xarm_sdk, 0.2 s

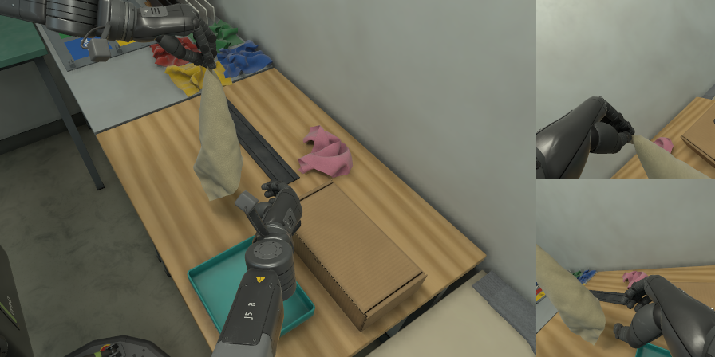R 534 -80 222, -7 85 -53, 99 11 4, 34, tips 14 23 124, 21 71 125, 4 71 125, -13 72 122, -28 74 110. L 538 89 424, 48 -13 -87, -84 23 -50, 0, tips 13 -46 123, 22 -52 126, 3 -50 126, -13 -47 122, -27 -49 109. Base. Camera 286 -503 841, 35 55 -76, 84 -54 0
right.set_servo_cartesian([533.7, -80.3, 221.7, 175.5, -58.1, 99.9])
right.set_gripper_position(298)
right.move_thumb(14.5, 22.7, 124.0)
right.move_index(20.8, 71.4, 125.1)
right.move_middle(3.8, 71.4, 125.2)
right.move_ring(-12.7, 72.0, 121.8)
right.move_little(-28.0, 73.6, 109.6)
left.set_servo_cartesian([537.9, 89.4, 423.6, -150.2, 0.2, -105.2])
left.set_gripper_position(0)
left.move_thumb(12.8, -46.4, 123.3)
left.move_index(21.7, -51.7, 126.1)
left.move_middle(3.2, -50.3, 126.3)
left.move_ring(-12.6, -47.0, 121.8)
left.move_little(-27.2, -48.6, 109.2)
base.move(0.0, 0.0, 0.0)

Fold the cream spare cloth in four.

right.set_servo_cartesian([533.8, -79.5, 221.2, 175.5, -58.1, 99.9])
right.move_thumb(14.6, 23.2, 124.1)
right.move_index(20.8, 70.6, 125.1)
right.move_middle(3.9, 70.7, 125.2)
right.move_ring(-12.7, 71.2, 121.7)
right.move_little(-28.0, 73.0, 109.6)
left.set_servo_cartesian([538.0, 89.6, 423.6, -150.3, 0.2, -105.3])
left.move_thumb(18.8, -74.3, 107.9)
left.move_index(18.8, -30.7, 116.4)
left.move_middle(4.7, -40.5, 120.6)
left.move_little(-27.3, -48.6, 109.2)
